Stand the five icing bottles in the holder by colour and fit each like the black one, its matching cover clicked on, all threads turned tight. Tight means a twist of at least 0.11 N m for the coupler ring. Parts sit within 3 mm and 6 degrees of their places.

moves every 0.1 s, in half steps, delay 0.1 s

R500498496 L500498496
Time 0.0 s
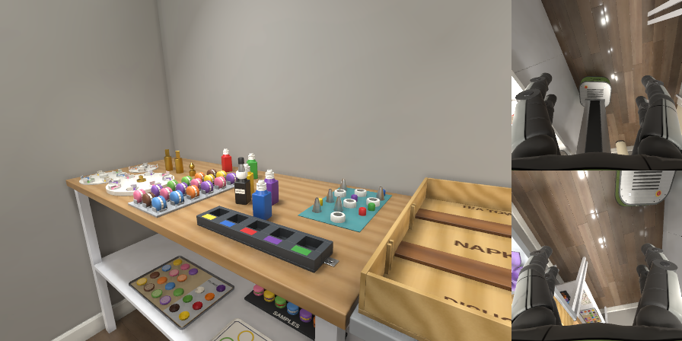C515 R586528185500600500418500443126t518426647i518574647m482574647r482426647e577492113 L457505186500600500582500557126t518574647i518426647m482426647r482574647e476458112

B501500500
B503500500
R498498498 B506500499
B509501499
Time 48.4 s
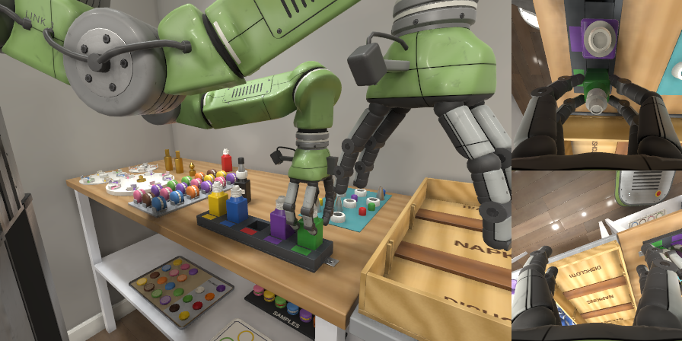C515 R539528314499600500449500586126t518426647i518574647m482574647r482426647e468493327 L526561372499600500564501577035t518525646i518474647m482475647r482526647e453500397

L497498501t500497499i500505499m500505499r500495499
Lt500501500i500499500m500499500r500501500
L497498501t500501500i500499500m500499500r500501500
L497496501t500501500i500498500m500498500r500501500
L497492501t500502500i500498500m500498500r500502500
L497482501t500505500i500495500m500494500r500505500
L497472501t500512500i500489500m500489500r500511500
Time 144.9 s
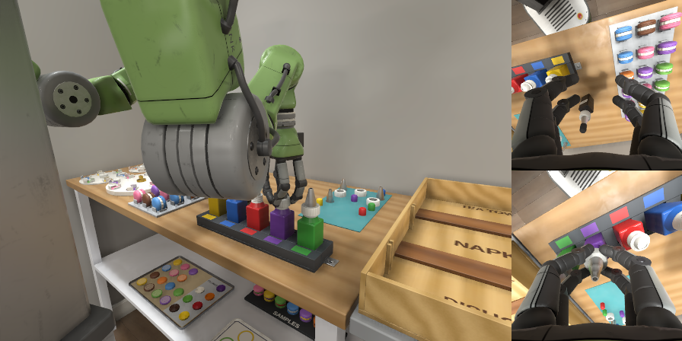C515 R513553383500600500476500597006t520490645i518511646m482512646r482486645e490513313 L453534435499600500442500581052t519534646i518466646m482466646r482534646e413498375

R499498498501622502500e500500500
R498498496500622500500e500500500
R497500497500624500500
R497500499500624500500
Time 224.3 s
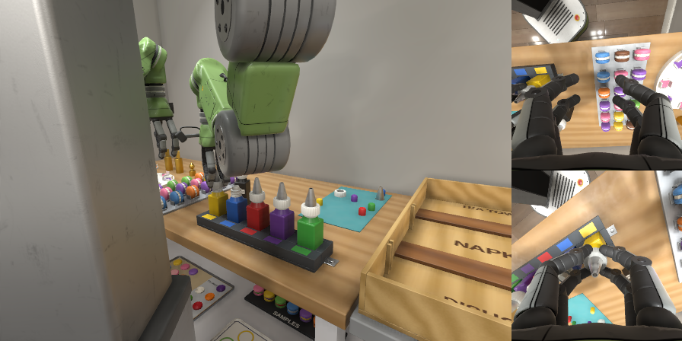C515 R474552416500600500486500599008t520487644i518511645m482510645r482486645e499517348 L432534438500600500430500572052t519534646i518466646m482466646r482534646e408495368

R499502496498626500500
R499502496500618500500
R497502496500576500500
R497502496500532502500
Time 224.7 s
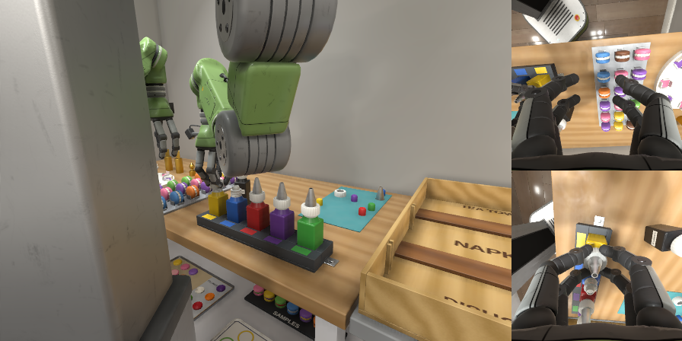C515 R474552416500600500557500582008t520487644i518511645m482510645r482486645e499517348 L433534437500600500430500572052t519534646i518466646m482466646r482534646e408495368

Re501486496
hold
Rt499512495i501477489m501479490r501522490
R497500496498498500500t499504498i500492497m500492497r500508497
R497498496t500499500i500501500m500501500r500499500
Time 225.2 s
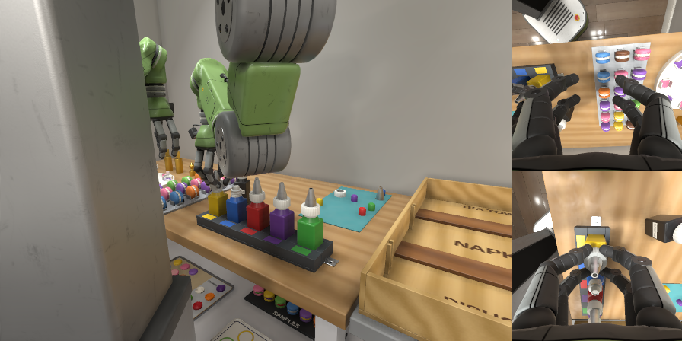C515 R474552416500600500560500580008t520487645i518512645m482510645r482486645e498517348 L433534438500600500430500572052t519534646i518466646m482466646r482534646e408495368

R497498496500496500500t500499500i500501500
R498500498500494502500t500499500i500502500m500502500r500499500
R498500498500482500500t500498500i500502500m500502500r500498500
R500498498500466500500t499496500i500504500m500504500r500496500
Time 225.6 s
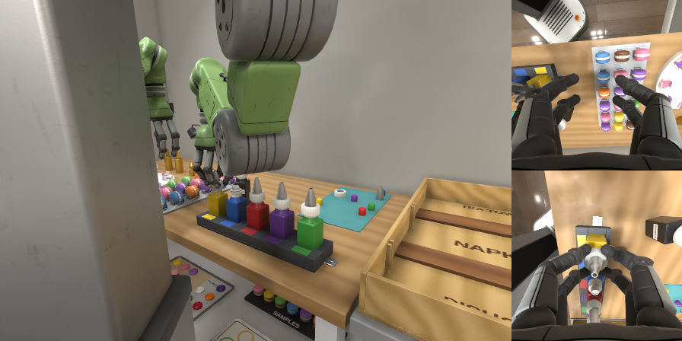C515 R474551416500600500557500582013t520485645i518514645m482512645r482484645e498517348 L432534438500600500430500572052t519534646i518466646m482466646r482534646e408495368

R499494496500440500500t499495500i500504500m500505500r500495500
R498490498500418500500m500505500r500497500
R498490498500398500500t500499500r500501500
R500492498500386500500t500502500m500501500r500502500
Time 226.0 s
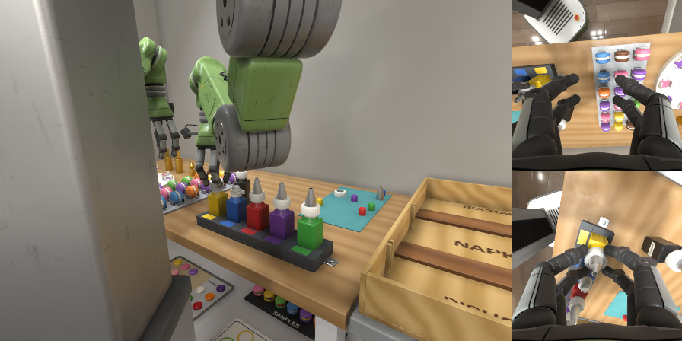C515 R473550416500600499514500599022t519480645i518518646m482517645r482480645e499514348 L432534438500600500430500572052t519534646i518466646m482466646r482534646e408495368

R500494498500380500500i500499500m500499500
R500496498500380500500
R500498498500378500500i500499500m500499500
R500500498500378500500i500501500
